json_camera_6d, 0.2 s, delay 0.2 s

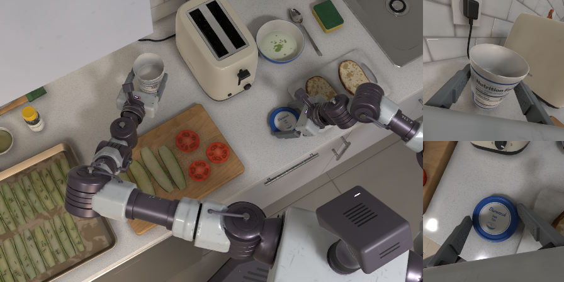R 220 -62 1661, -55 7 83, 41 -85 34, 95. L -181 -198 1645, 25 -79 56, 97 25 -7, 82. Camera 1551, 3 -36 -93
{"right": {"position": [0.220, -0.062, 1.661], "rotation": [-0.729, -0.528, -0.437, 0.411, -0.847, 0.338], "gripper": 0.095}, "left": {"position": [-0.181, -0.198, 1.645], "rotation": [0.087, -0.553, -0.828, 0.965, 0.253, -0.067], "gripper": 0.082}}

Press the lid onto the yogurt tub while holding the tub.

{"right": {"position": [0.220, -0.085, 1.597], "rotation": [-0.730, -0.542, -0.416, 0.435, -0.838, 0.329], "gripper": 0.088}, "left": {"position": [-0.130, -0.165, 1.597], "rotation": [0.108, -0.543, -0.833, 0.937, 0.336, -0.098], "gripper": 0.076}}
